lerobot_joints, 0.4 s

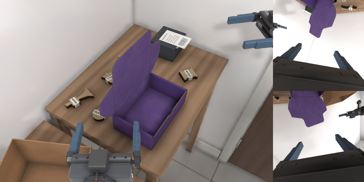R joints -11 19 13 126 91 -60 128, 595 -269 320, 59 81 -7, -80 59 7, 110. L joints 1 58 -34 128 -24 -6 -106, 605 186 287, 72 -69 -7, 68 73 -9, 110. Torso joints 900. Base. Camera 343 343 764, 48 -44 -76, -67 -75 1
{"right_j1.pos": -11.0, "right_j2.pos": 19.2, "right_j3.pos": 13.3, "right_j4.pos": 125.6, "right_j5.pos": 90.9, "right_j6.pos": -59.8, "right_j7.pos": 128.0, "right_grip.pos": 100, "left_j1.pos": 1.1, "left_j2.pos": 58.0, "left_j3.pos": -34.0, "left_j4.pos": 128.2, "left_j5.pos": -23.6, "left_j6.pos": -6.1, "left_j7.pos": -105.5, "left_grip.pos": 100, "t1.pos": 899.6, "forward.pos": 0.0, "left.pos": 0.0, "turn_left.pos": 0.0}

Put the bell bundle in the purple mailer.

{"right_j1.pos": -11.6, "right_j2.pos": 19.2, "right_j3.pos": 14.0, "right_j4.pos": 125.9, "right_j5.pos": 91.6, "right_j6.pos": -60.0, "right_j7.pos": 127.5, "right_grip.pos": 100, "left_j1.pos": 1.1, "left_j2.pos": 58.1, "left_j3.pos": -34.3, "left_j4.pos": 129.0, "left_j5.pos": -23.8, "left_j6.pos": -6.7, "left_j7.pos": -105.8, "left_grip.pos": 100, "t1.pos": 899.6, "forward.pos": 55.0, "left.pos": 83.1, "turn_left.pos": -0.1}
